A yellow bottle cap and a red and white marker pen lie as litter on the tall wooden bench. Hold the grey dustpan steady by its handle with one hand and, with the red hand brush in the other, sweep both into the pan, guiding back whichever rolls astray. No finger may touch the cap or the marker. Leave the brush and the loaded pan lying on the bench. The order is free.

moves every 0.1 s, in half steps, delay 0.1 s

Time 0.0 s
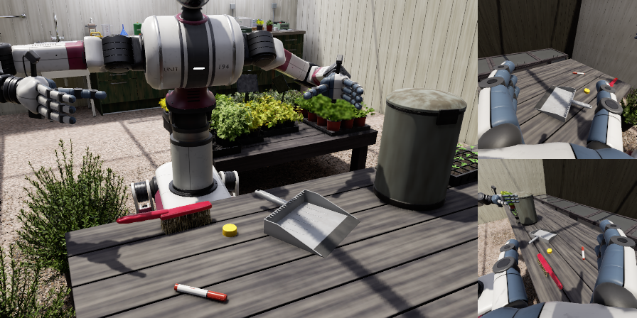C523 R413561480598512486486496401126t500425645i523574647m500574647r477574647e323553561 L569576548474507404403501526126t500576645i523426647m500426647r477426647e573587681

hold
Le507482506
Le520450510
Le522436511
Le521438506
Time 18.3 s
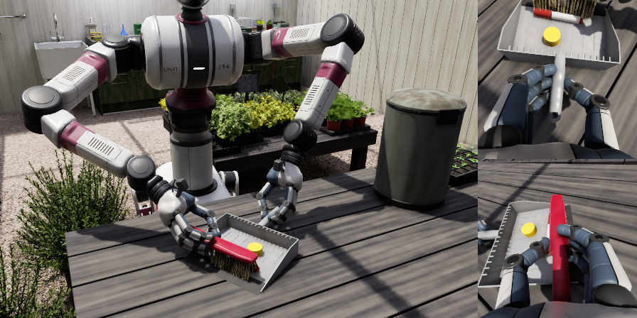C523 R482635457573549453442509419026t500480644i523508643m500524647r477514645e372575514 L521640489464575445416500555014t500517644i523490646m500486646r477493646e574535559

R488456484497494503500 L504508507494500505500
R485450487497490503500 L507510512494496505500
R481454494497486503500 L506510516496492505500
R474468509496480501500 L505508524499484502500
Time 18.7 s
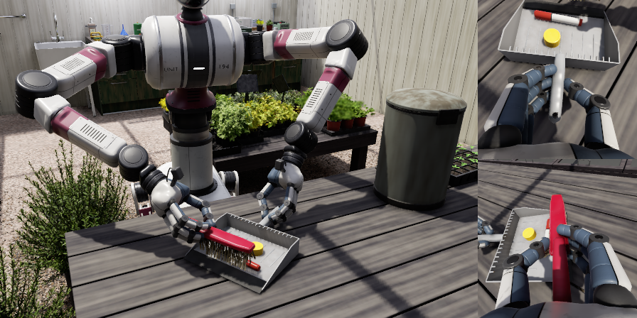C523 R479626455575550457448506415026t500480644i523508643m500524647r477514645e371562512 L522641490463571440415500552014t500517644i523490647m500486646r477494646e580540563

R470484525496474501500 L505508533500476500500r500508496
R468496532496470501500 L503506540502468499500
R467500534496470501500 L504506543502464499500
R468504539498470499500 L504506543502464499500
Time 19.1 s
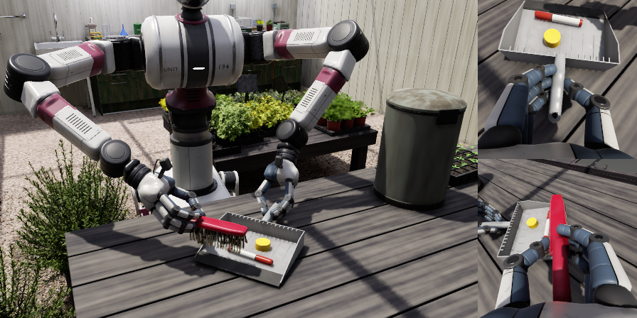C523 R472624462582549472466503406026t500480644i523508643m500524647r477514645e366554513 L522641497476570433406500533014t500517644i523490647m500486646r477494646e579539563

R468504539498470499500 L502506542504464499500
R469502537496470501500 L501506540504464499500
R469504537496468501500e495478503 L500506537502464499500
R469504537498468499500r500496498 L499504533502462501500
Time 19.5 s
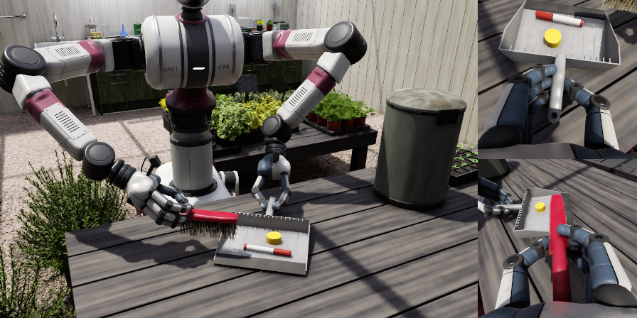C523 R465625471587549490488500401026t500480644i523508643m500524647r477514645e364550515 L522641505494570429400500508014t500517644i523490647m500486646r477494646e577541560

R469502537498470499500 L499506531502462501500
R468504539496470501500 L498506529502462499500
R470504537496470501500 L499504527504462499500
R470504537498470499500 L500504523504462501500
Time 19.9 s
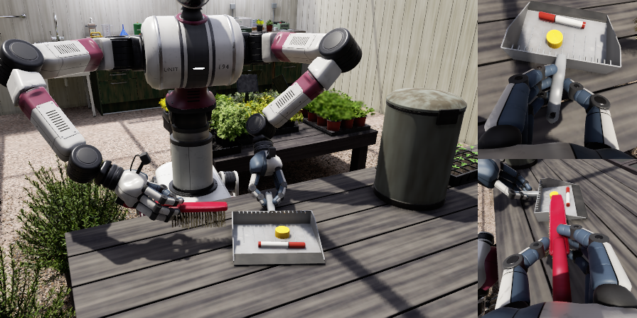C523 R459626479587549508510498401026t500480644i523508643m500524647r477514645e362547516 L522641511513570430402500482014t500516644i523491647m500485646r477493646e572545555

R470504537498470499500 L500506521502462501500
R470506537496470501500 L501506519502462499500i500504499m500519492r500508497
R473512534496472501500 L501506517502462499500
R481520524498478499500 L502506513502462501500
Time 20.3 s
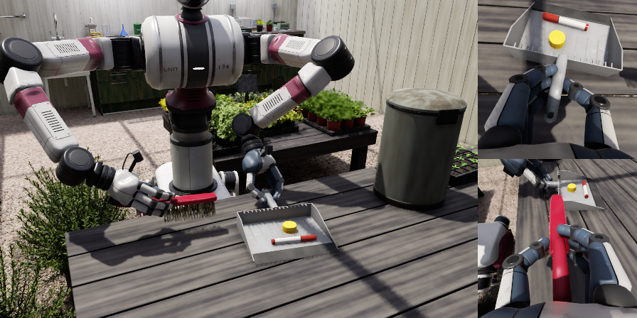C523 R452628487583550524531495405026t500480644i523508643m500524647r477514645e362547516 L522641515532570436410501457014t500516643i523491646m500485646r477493646e565550551

R487530515500486500500 L505506512502462501500
R496530507 L505504510502462501500
R499526504500498500500 L506504508504462501500
R500524500 L509504505505466504500t500481491m500520490r500510495
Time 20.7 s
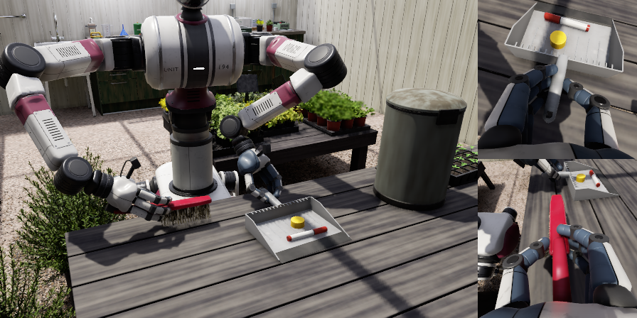C523 R450634490581550530537495407026t500480644i523508643m500524647r477514645e363550515 L522641517547570446424501435014t500516643i523491646m500485646r477492646e561555548

R500524500 L510502503507470506500
R501520498 L510500501508476509500
R500516500 L509498498510484509500
R500508500
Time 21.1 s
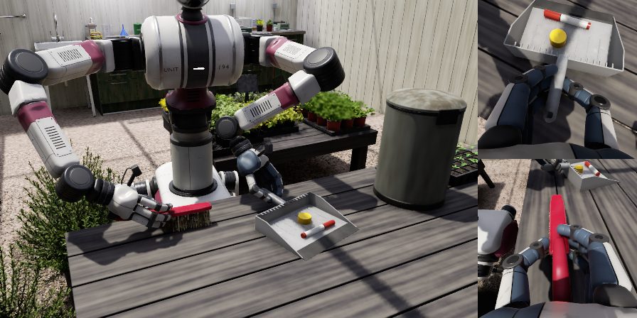C523 R450639490581550530537495407026t500480644i523508643m500524647r477514645e365554514 L524640517552574458436501423013t500516643i523491646m500485646r477492646e561556548

hold
hold
R500502500t500513495m500483494r500497499 L502502501503498505500t500485494i500502500m500515493r500508496
Rt500505499m500494498r500499500 Lt500495498i500501500m500505498r500503499
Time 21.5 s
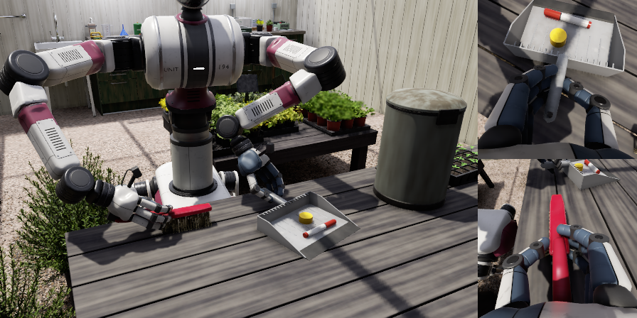C523 R450639490581550530537495407026t500480644i523508643m500524647r477514645e365554514 L524640517552575458436501423014t500516643i523491646m500485646r477492647e561555549

Rt500499500i500501500m500501500r500501500 Lt500501500i500499500m500499500r500499500
Rt500498500i500502500m500502500r500502500 Lt500502500i500498500m500498500r500499500
Rt500497500i500504500m500502500r500503500 Lt500503500i500496500m500497500r500498499
Rt500496500i500505501m500503500r500504500 Lt500503500i500494501m500496500r500497499
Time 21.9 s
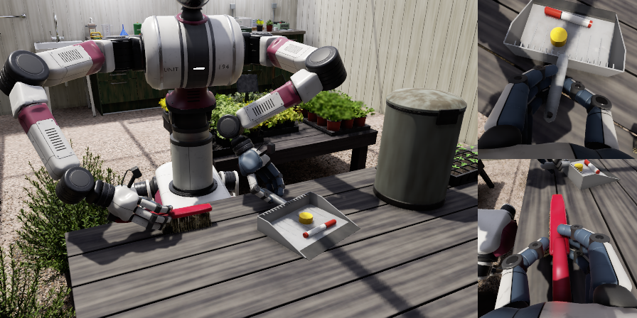C523 R450639490581550530537495407032t500478645i523510643m500527647r477516645e365554514 L524640517551576459437501423019t500519644i523491645m500482646r477488647e562555549

Rt500488500i500519503m500511500r500514501 Lt500514500i500479501m500489500r500487498
R500500500t500482500i500521503m500517500r500520501 Lt500522501i500472501m500481500r500476499
Ri500521502m500512500r500519501 Lm500483500r500474499
Ri500515501m500504500 Lt500511501r500483501
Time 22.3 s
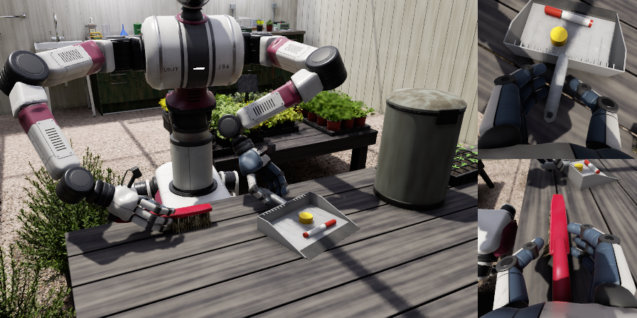C523 R451639490581550530537495407060t500463645i523530646m500541647r477534646e365554514 L524640517551576460437501423052t500536645i523466647m500466647r477468646e562555549

Li500495500m500495500r500493500
Ri500505500
Lt500501500
Rt500499500
hold
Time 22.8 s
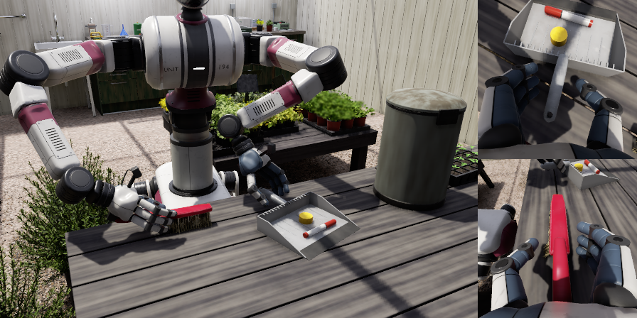C523 R451639490581550530537495407064t500459645i523540646m500541647r477540646e365554514 L524640517551576460437501422061t500541645i523461647m500462647r477461646e562555549

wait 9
R500498500 L500498500
R498488499 L499488502
R494474498 L497474503
R490454497 L492454506
R487436500 L491436508499502498500
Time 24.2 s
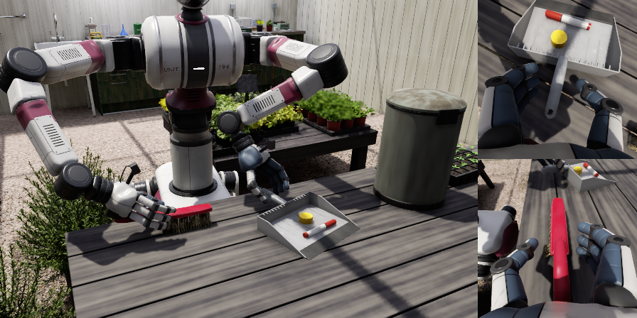C523 R449634489581550530537495407064t500459645i523540646m500541647r477540646e363550515 L523635518551576460437501423061t500541645i523461647m500462647r477461646e563552549

R484424518 L494420507497506495500
R483422539 L497412503493510494500
R483426551 L502410501492514493500
R484436556 L504416499490518493500
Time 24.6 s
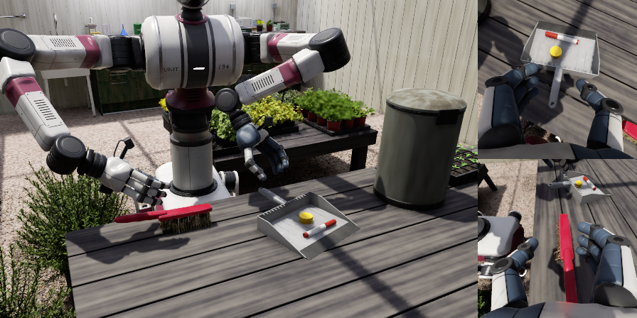C523 R446618496581550529537495407064t500459645i523540646m500541647r477540646e353539522 L523617519550572453431500427061t500541645i523461647m500462647r477461646e565539551

R489454545 L504436499492514493500e508446517
R494470529 L502460499495508496500e497450512
R497486512 L502482499e492468506
R499496504
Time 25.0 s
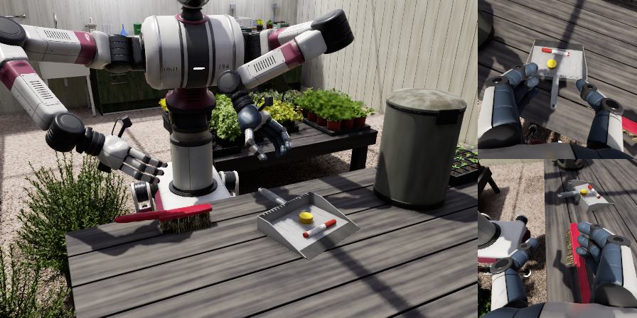C523 R444610503581550529537495407064t500459645i523540646m500541647r477540646e348534528 L523607518549568446426499433061t500541645i523461647m500462647r477461646e565529554

hold
hold
hold
hold
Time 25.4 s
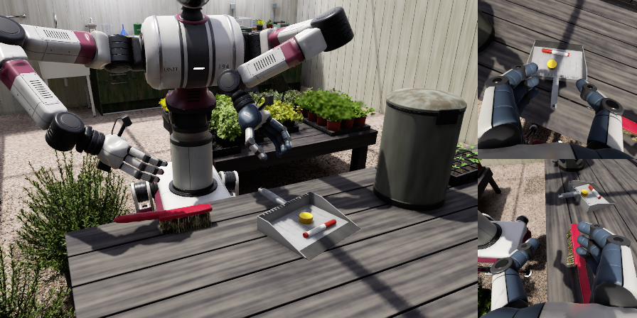C523 R444610503581550530537495407064t500459645i523540646m500541647r477540646e348534528 L523607519549569446426499433061t500541645i523461647m500462647r477461646e565529554

hold
hold
hold
hold
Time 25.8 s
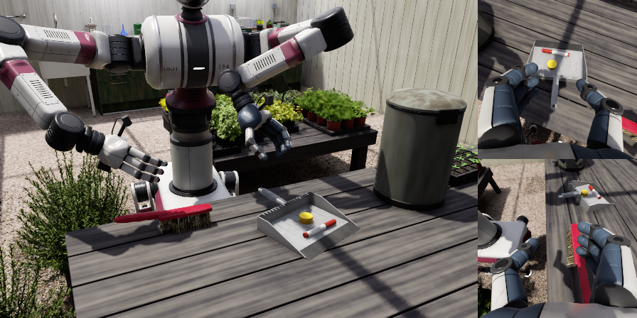C523 R444610503581550530537495407064t500459645i523540646m500541647r477540646e348534528 L523607519549569446426499432061t500541645i523461647m500462647r477461646e565529554

hold
hold
hold
hold
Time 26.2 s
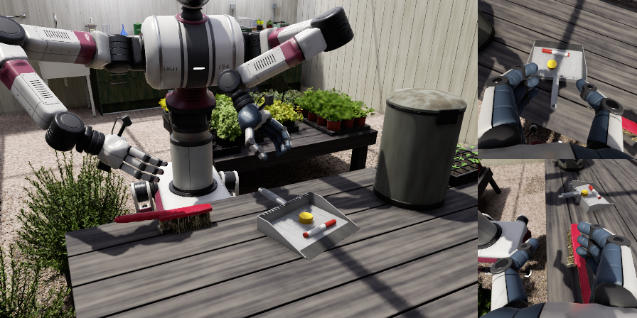C523 R444610503581550530537495407064t500459645i523540646m500541647r477540646e348534528 L523607519549569446426499432061t500541645i523461647m500462647r477461646e565529554

done
